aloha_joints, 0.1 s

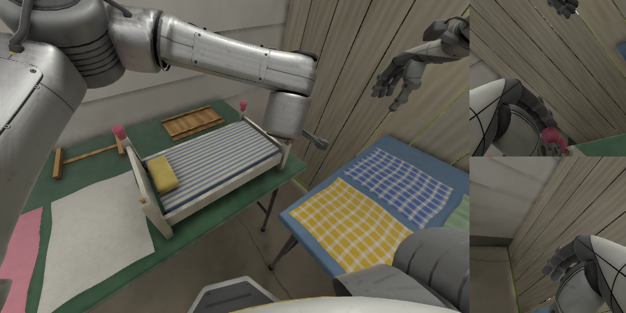R joints 122 118 -100 112 -92 78 -143, 459 -501 294, 0 0 -100, 94 -35 0, 59, tips 12 13 134, 25 89 136, 7 89 136, -11 89 131. L joints 114 15 -83 97 -131 61 -99, 506 -282 181, 33 -16 -93, -67 65 -35, 20, tips 16 -32 134, 25 -67 136, 7 -70 135, -11 -63 131. Torso joints 567. Base. Head -12 46. Camera 132 -20 507, 68 -14 -72, -21 -98 0
[1.984, 0.258, -1.445, 1.692, -2.279, 1.058, -1.721, 0.20, 0.016, -0.032, 0.134, 0.025, -0.067, 0.136, 0.007, -0.070, 0.135, -0.011, -0.063, 0.131, 2.122, 2.062, -1.739, 1.953, -1.614, 1.363, -2.489, 0.57, 0.012, 0.013, 0.134, 0.025, 0.089, 0.136, 0.007, 0.089, 0.136, -0.011, 0.089, 0.131, 0.567, 0.000, 0.000, 0.000, -0.208, 0.802]

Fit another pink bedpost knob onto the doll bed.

[1.977, 0.253, -1.451, 1.691, -2.287, 1.057, -1.717, 0.05, 0.013, -0.055, 0.126, 0.023, -0.052, 0.130, 0.007, -0.061, 0.132, -0.011, -0.063, 0.131, 2.122, 2.061, -1.740, 1.951, -1.614, 1.361, -2.489, 0.57, 0.013, 0.013, 0.134, 0.025, 0.089, 0.136, 0.007, 0.089, 0.136, -0.011, 0.089, 0.131, 0.567, 0.000, 0.000, 0.000, -0.207, 0.802]
